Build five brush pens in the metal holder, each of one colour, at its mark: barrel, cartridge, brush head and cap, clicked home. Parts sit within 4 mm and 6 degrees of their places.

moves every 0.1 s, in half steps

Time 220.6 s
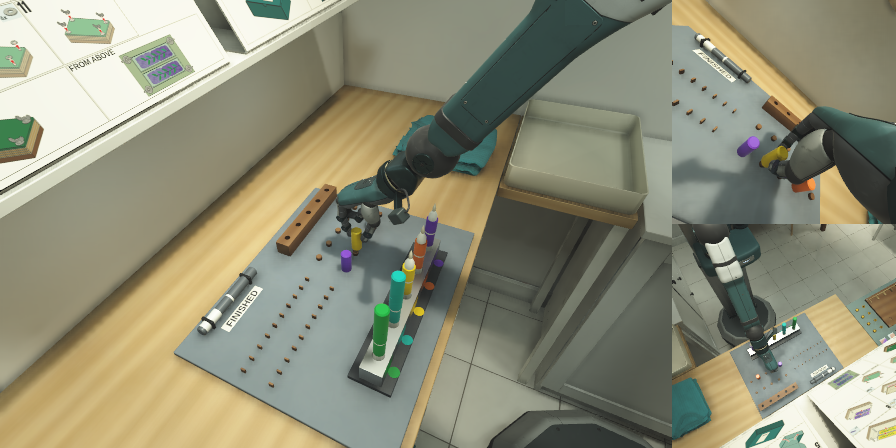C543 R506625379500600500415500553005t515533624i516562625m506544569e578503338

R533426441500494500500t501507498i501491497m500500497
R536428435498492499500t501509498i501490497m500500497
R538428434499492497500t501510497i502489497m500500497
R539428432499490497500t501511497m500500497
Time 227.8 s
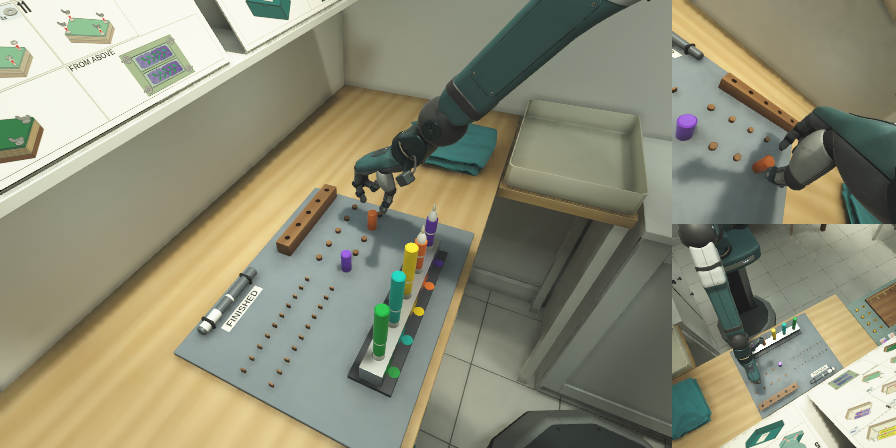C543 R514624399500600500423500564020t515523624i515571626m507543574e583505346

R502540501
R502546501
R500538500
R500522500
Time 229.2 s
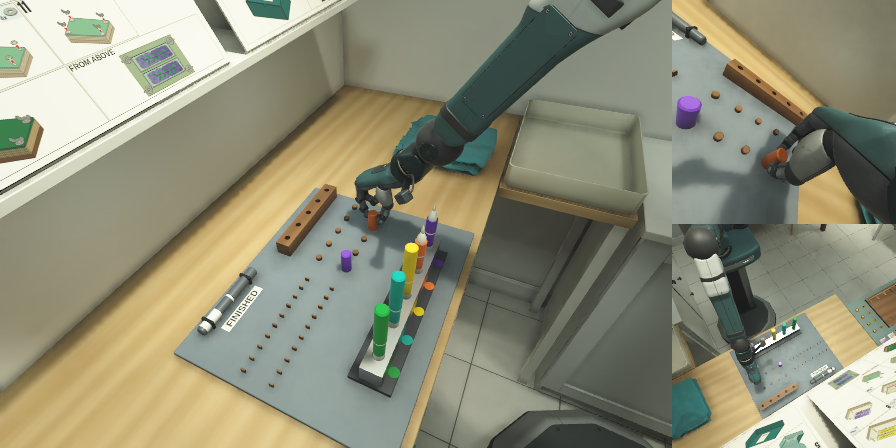C543 R514633399500600500423500564008t515529624i515561626m507543574e580511349

Ri501495498m500500499
Rt501508498i501491497m500500497
Rt502512496i502489495
R501486498m500500497
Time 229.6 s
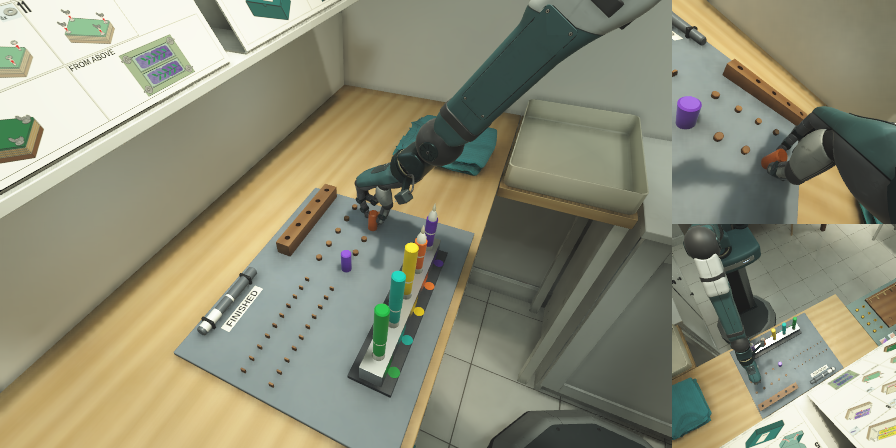C543 R514633399500600500423500564007t515530625i516559625m507544572e580511349

R502462497t501514496i502487496m500500497
R507440481500498500500m500500497
R518430457500496500500t501513497m500500497
R528426437498494499500
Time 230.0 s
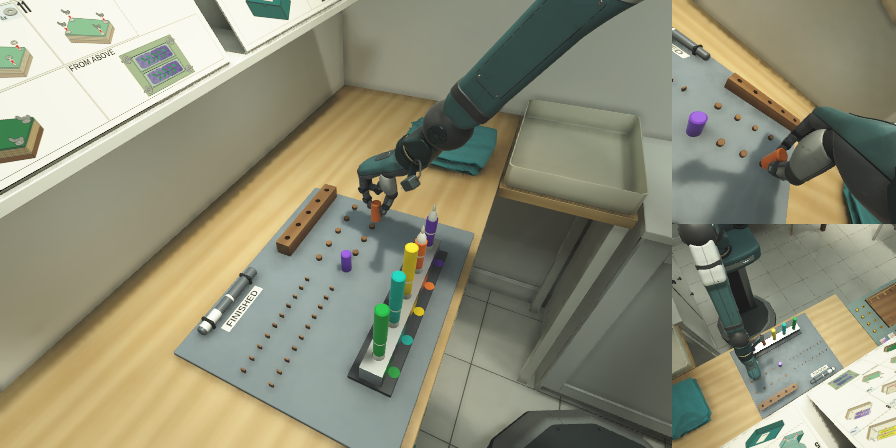C543 R516623395500600500423500563006t515530624i516559626m507544569e584502344

R532428428498494499500m500500497
R532430423498492499500
R532430423500492500500
R531430422500490500500m500500497
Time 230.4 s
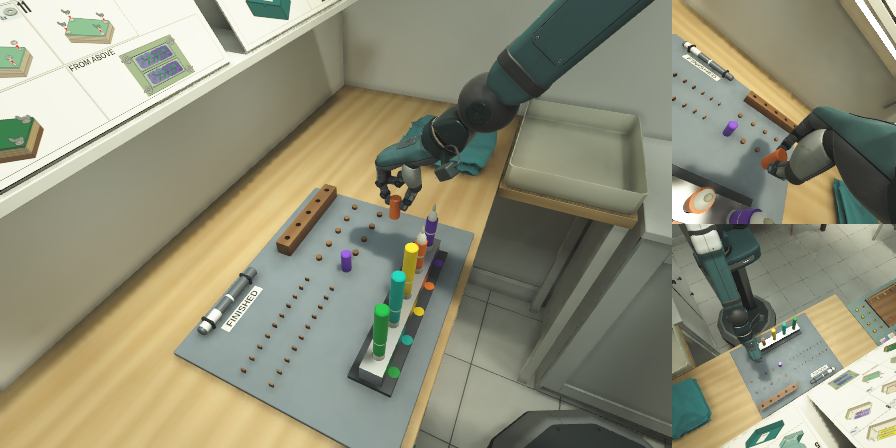C543 R523608380499600500419499559006t515530625i516559626m507544566e593487333

R532430421498490499500
R531434425498490499500
R527444432498492499500m500501498
R519468448498494499500
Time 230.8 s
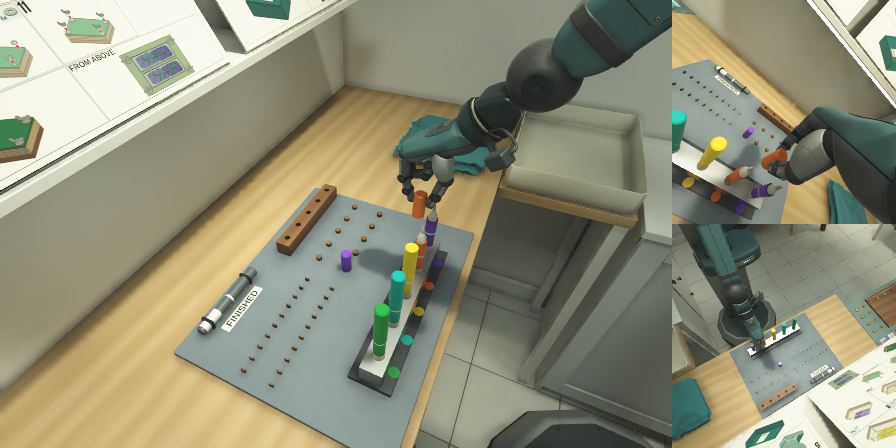C543 R530594365499600500416499554006t515530625i516559626m507544563e606476321

R509500470498496499500
R503516488
hold
R499504497
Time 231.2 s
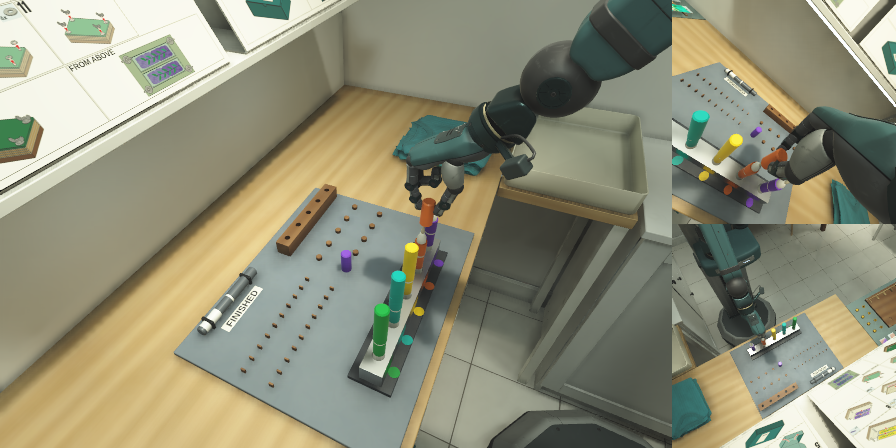C543 R531595361500600500415500552007t515530625i516559626m507545562e607476319

hold
hold
hold
hold
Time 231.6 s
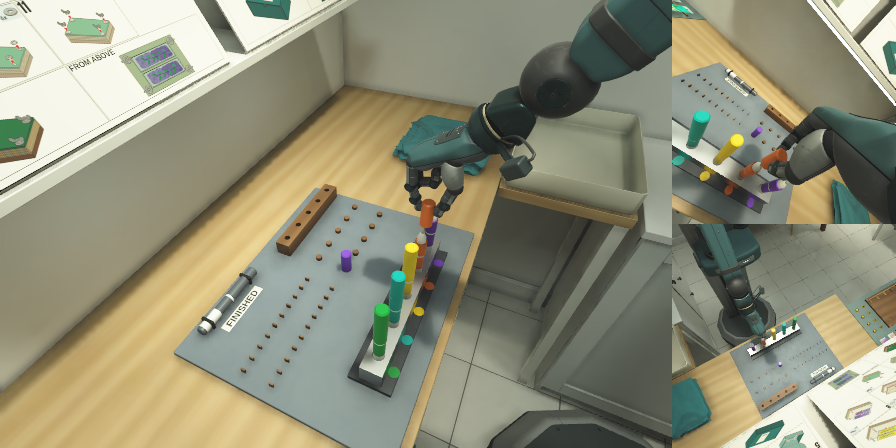C543 R531595361500600500415500552007t515530625i516559626m507545562e607476319

R499514502
R498530503
R498538503501502503500
R500538500
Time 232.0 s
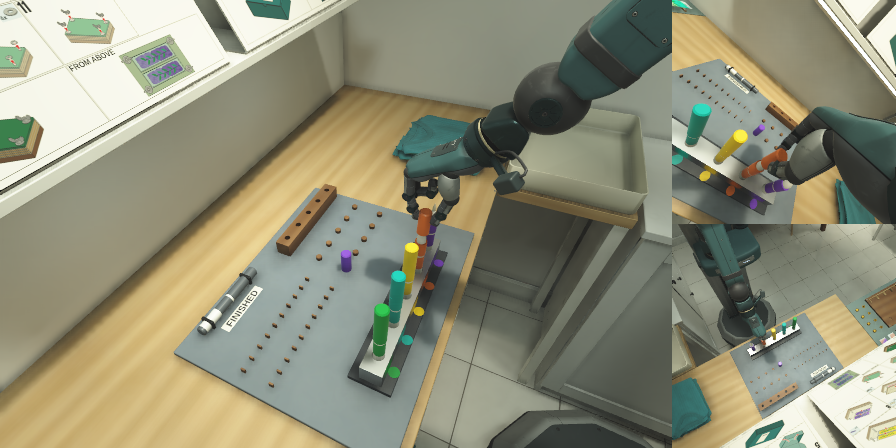C543 R530601361499600500415499553007t515530625i516559626m507545562e603478321

R501530498500500500500
R500522500
hold
hold
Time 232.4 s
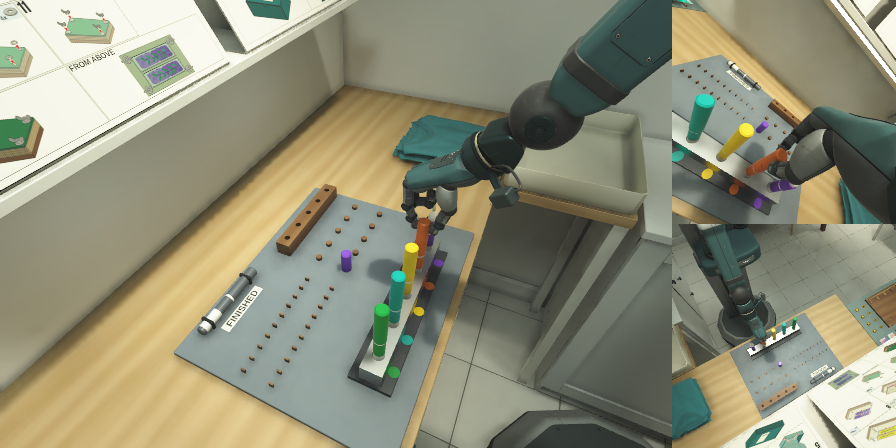C543 R530605361499600500415499553007t515530625i516559626m507545562e600480324

R501500498
hold
hold
R500498500t502510497i502491497
Rt500503499i500497499
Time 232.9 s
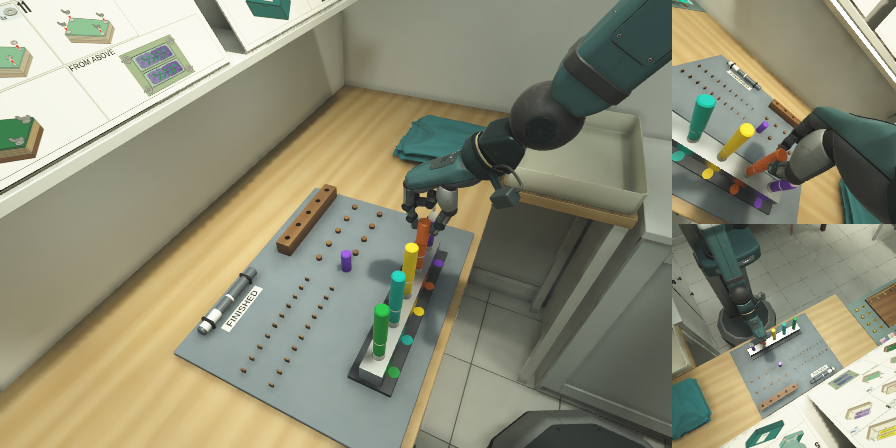C543 R531605361499600500415499553007t515530625i516559626m507545562e600480323

R500496500t500499500i500501500
R500494500t500497500i500503500
R500484500t500495500i500505500
R502474501t500494500i499508500m500499505
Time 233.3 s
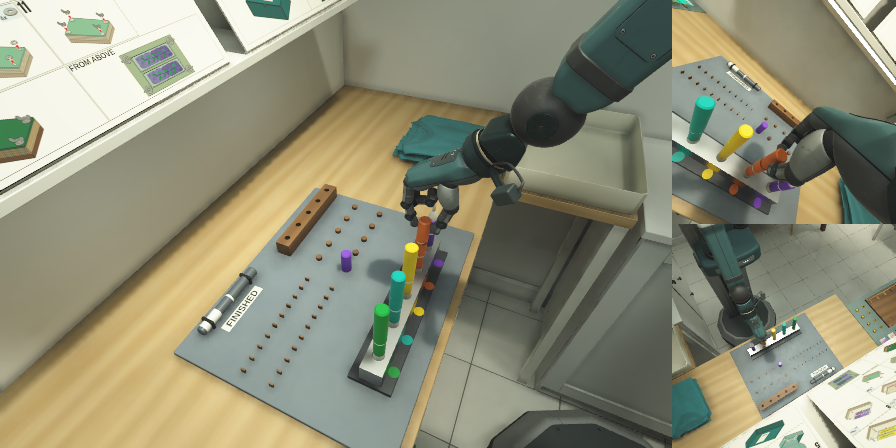C543 R531603361499600500415499553012t515527625i516563626m507545562e601479323

R506468499t500498500i499506500m500499504
R512470493i500503500m499499508
R519480486500498500500t500502500m499500504
R523494482
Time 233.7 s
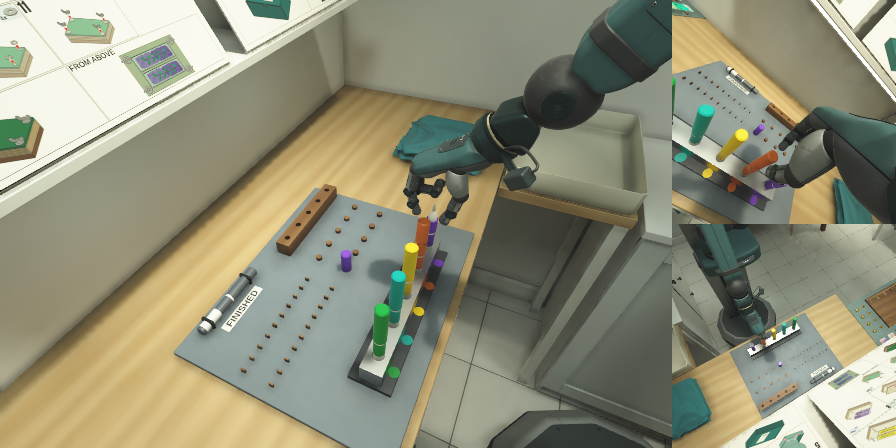C543 R533597360499600500415499552016t515525625i515569626m506543569e606476320

R518504487501498498500m500500502
R508510495m500500502
R502514501500500500500m500500502
R500518500m500500502
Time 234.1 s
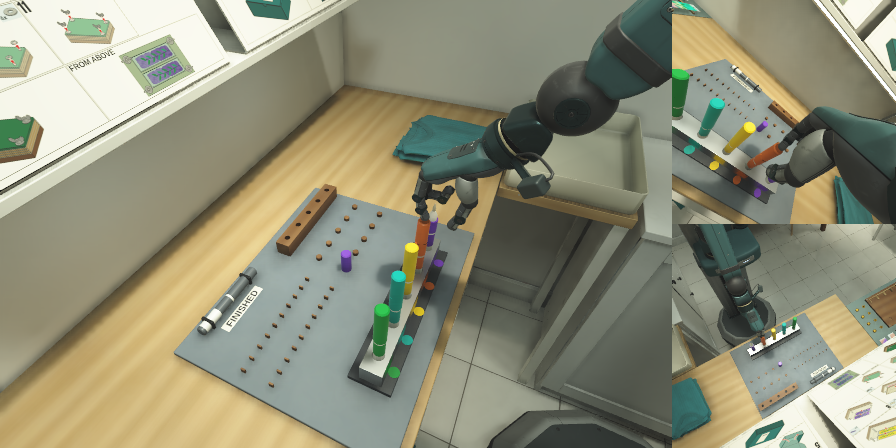C543 R535599358499600501414499552015t515526625i516568626m506543571e607476319

R500522500i500499500m500500502
R503528499i499500500m500500502
R503526499m500500502
Ri499504501
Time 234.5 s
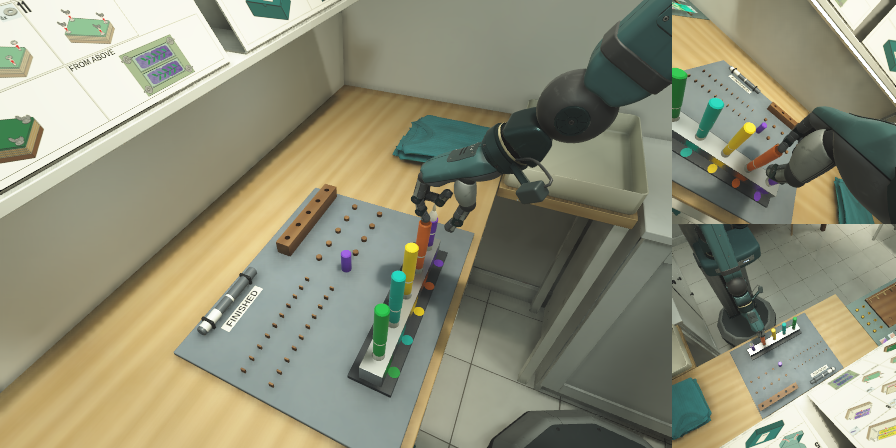C543 R535600358497600502415497552012t515526625i516564624m506543573e605476320

R504510500
R504496500i499506502
R503486502i499505501
R502480501
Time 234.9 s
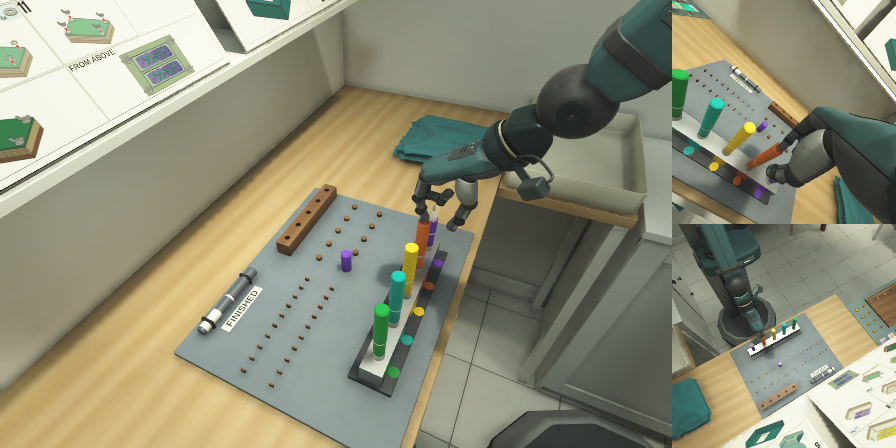C543 R535599358499600501414499552015t515526625i515569626m506543574e607475319

Ri500499500
R500494500
hold
hold
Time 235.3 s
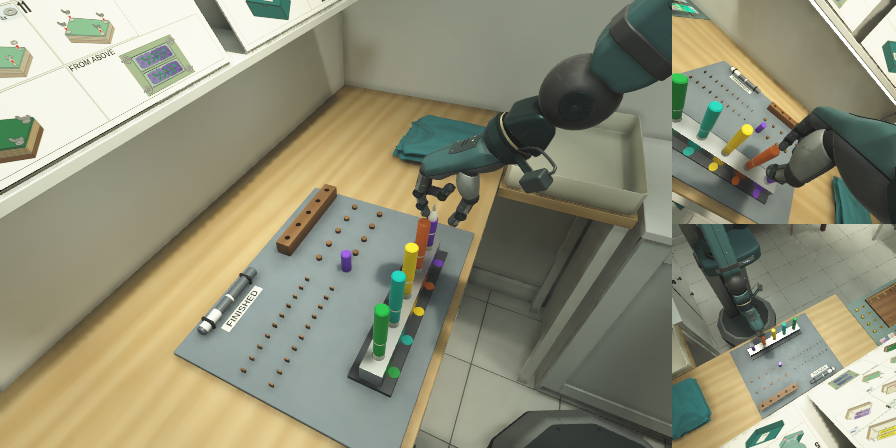C543 R535597358499600500414499552015t515526625i515569626m506543574e608475318

R476490501500498500500t500496500i500503500
R449486505
R429504514499498502500t500497500
R421530523499498502500
